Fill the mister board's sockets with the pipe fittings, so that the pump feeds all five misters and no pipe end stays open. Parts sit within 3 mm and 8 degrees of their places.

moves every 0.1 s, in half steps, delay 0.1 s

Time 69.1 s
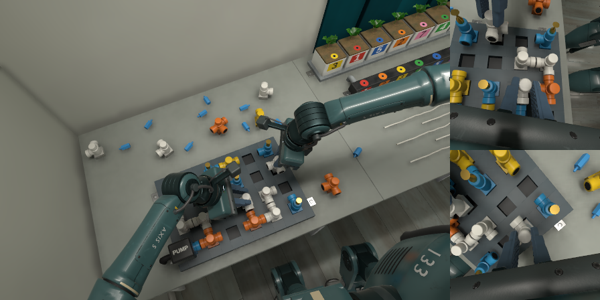C565 R523682326480598504514499599020e605604328 L502681299561578514521500402020e444619224

R501510498498498499500 L497506503
R501516498 L497510503
R500520500 L499514502
R500524500 L500516500
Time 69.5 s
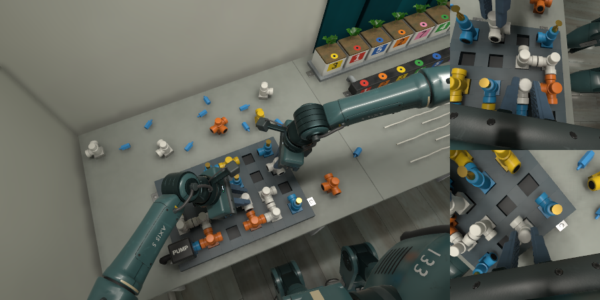C565 R523685326480598502513500599020e605606328 L502683300561578513522499403020e444619225

R500524500 L500518500
R500516500 L500520500
L499520502
L499512502
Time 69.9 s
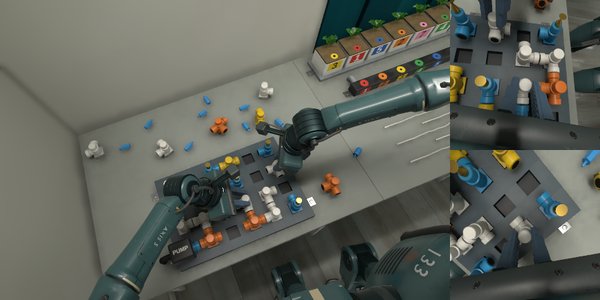C565 R523689326480598502513500599020e604608328 L502687300561578513522499403020e444620226

L500506500
hold
hold
R500500500500500500540 L500506500499500502540
R500498500500500500540 L499502502499500502540
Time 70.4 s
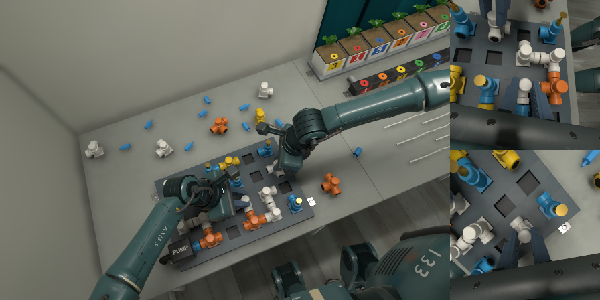C565 R523689326480598503514500599020e604608328 L502687300561578513522499403025e444620226

R500492500500500500540 L501492502500500500540
R500482500500500500540 L500480500500500500540
R501464504500502500540 L498460501500498500537
R499446510501504502532 L492440506499498504500
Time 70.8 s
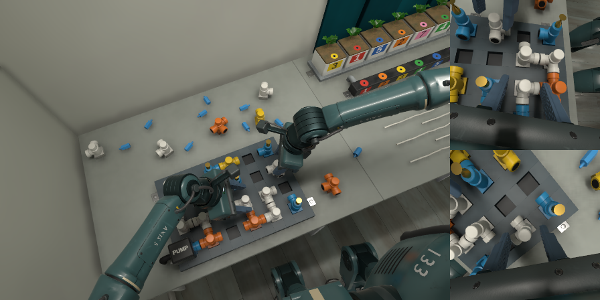C565 R523683327479598503514500599061e605606328 L501682300560578514523499403066e444620225

R495436536502514509500 L472428520497494510500
R493442564502524515500 L447428538496488515500
R491462589503530519500 L424454554495486517500
R490484601505532520500 L411482563493486519500
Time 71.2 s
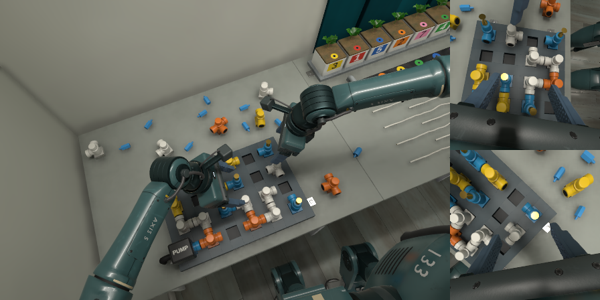C565 R522673338471595508528500596080e610602329 L491670307552584515529500404080e444617226

R490502603508532519500 L406504566493486519500
R492510603509530519500 L404514566493486519500e504490555
R492512603511530520500 L404520566493484519500e507488560
R492512603512532518500 L404522566493484519500
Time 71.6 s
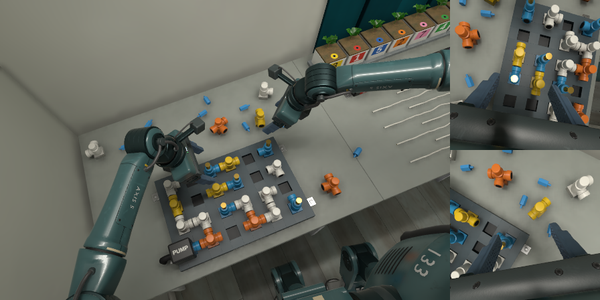C565 R520675360462590521549500587080e611606330 L471672321539591515539499408080e445615238

R492514603512532518500 L404522566493486519500
R493512604512530518500 L405524564492486521500
R493514604512530516500 L407524564491486520500
R494514600513530514500 L411524562491486518500
